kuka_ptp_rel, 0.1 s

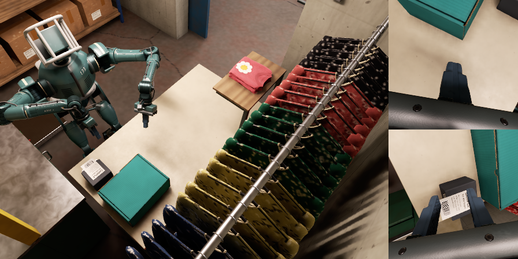R joints 132 31 -111 108 104 -72 -24, 464 -91 235, 38 5 -92, 92 12 38, 40. L joints 105 41 -90 86 102 -70 -21, 578 139 229, 35 -38 -85, -89 -43 -18, 0. Torso joints 304. Base. Camera 1349 -248 1501, -39 37 -84, 66 75 3

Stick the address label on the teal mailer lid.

R: PTP_REL {A1 -0.02, A2 0.07, A3 -0.02, A4 0.01, A5 -0.01, A6 0.02, A7 -0.05}
L: PTP_REL {A1 0.00, A2 -0.07, A3 -0.01, A4 -0.05, A5 -0.01, A6 -0.01, A7 0.02}
SET_base({forward -18.7, left -3.2, turn_left 0.00})
